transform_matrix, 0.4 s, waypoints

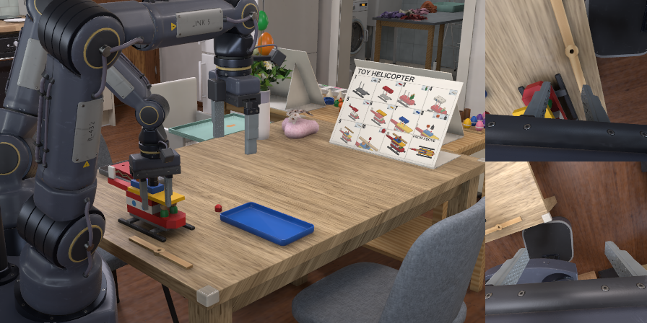R 385 -203 357, 0 0 -100, 0 -100 0, 110. L 362 133 115, 0 0 -100, -99 14 0, 44. Base. Camera -161 -1186 693, 47 82 -32, 87 -50 0
right matrix: 1.000 0.000 -0.002 0.385 0.000 -1.000 -0.001 -0.203 -0.002 0.001 -1.000 0.357; gripper: 0.110
left matrix: -0.141 -0.990 0.000 0.362 -0.990 0.141 0.004 0.133 -0.004 0.001 -1.000 0.115; gripper: 0.044
base: 0.000 0.000 0.000

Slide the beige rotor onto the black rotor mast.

right matrix: 1.000 0.000 -0.001 0.385 0.000 -1.000 -0.001 -0.204 -0.001 0.001 -1.000 0.356
left matrix: 0.266 -0.964 0.000 0.348 -0.964 -0.266 -0.001 0.095 0.001 0.001 -1.000 0.046
